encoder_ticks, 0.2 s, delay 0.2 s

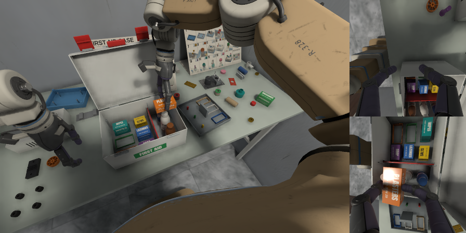R joints 108 0 -125 49 -72 52 140, 464 -127 179, -20 21 -96, 98 2 -20, 38, tips 0 -61 146, 0 -6 135. L joints 124 19 -122 113 -60 21 2, 356 179 173, 0 0 -100, 100 0 0, 49, tips 0 33 146, 0 -32 146. Torso joints 554. Base. Camera 88 -26 566, 56 -23 -79, -38 -92 0
3280,2053,623,2610,1234,2645,3644,38,0,-61,146,0,-6,135,3454,2262,664,3339,1369,2282,2069,49,0,33,146,0,-32,146,554,0,0,2048

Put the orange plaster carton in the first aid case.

3280,2052,620,2606,1235,2648,3643,23,0,-52,148,0,-16,127,3454,2261,664,3337,1369,2282,2067,49,0,33,146,0,-33,146,554,-26,102,2048
